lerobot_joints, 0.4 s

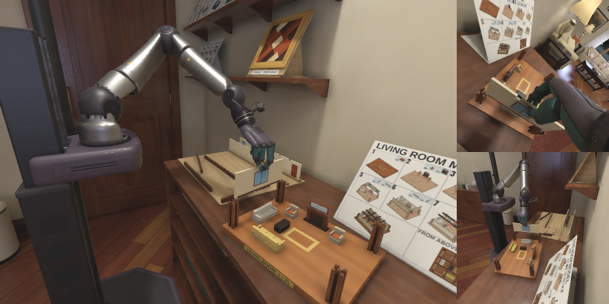R joints -29 53 -66 111 40 22 27, 478 -248 195, 2 -2 -100, 23 -97 3, 1, tips 15 38 124, 23 54 125, 6 54 125, -11 43 56, -22 41 51. Torso joints 694. Base. Camera 71 -766 460, 46 83 -32, 88 -48 2
{"j1.pos": -28.6, "j2.pos": 52.8, "j3.pos": -65.9, "j4.pos": 110.7, "j5.pos": 39.5, "j6.pos": 21.9, "j7.pos": 27.2, "grip.pos": 1, "thumb_x.pos": 14.7, "thumb_y.pos": 37.6, "thumb_z.pos": 123.9, "index_x.pos": 23.3, "index_y.pos": 54.4, "index_z.pos": 125.2, "middle_x.pos": 6.1, "middle_y.pos": 53.5, "middle_z.pos": 124.8, "ring_x.pos": -10.6, "ring_y.pos": 43.1, "ring_z.pos": 55.5, "little_x.pos": -22.3, "little_y.pos": 41.5, "little_z.pos": 50.7, "t1.pos": 693.9, "forward.pos": 0.0, "left.pos": 0.0, "turn_left.pos": 0.0}

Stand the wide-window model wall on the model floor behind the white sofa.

{"j1.pos": -27.4, "j2.pos": 52.8, "j3.pos": -63.1, "j4.pos": 111.9, "j5.pos": 40.7, "j6.pos": 17.5, "j7.pos": 26.0, "grip.pos": 0, "thumb_x.pos": 15.8, "thumb_y.pos": 50.6, "thumb_z.pos": 119.3, "index_x.pos": 22.5, "index_y.pos": 48.7, "index_z.pos": 122.8, "middle_x.pos": 5.6, "middle_y.pos": 47.0, "middle_z.pos": 121.4, "ring_x.pos": -10.8, "ring_y.pos": 43.3, "ring_z.pos": 55.1, "little_x.pos": -21.8, "little_y.pos": 41.5, "little_z.pos": 51.1, "t1.pos": 694.0, "forward.pos": 0.0, "left.pos": -0.1, "turn_left.pos": 0.0}
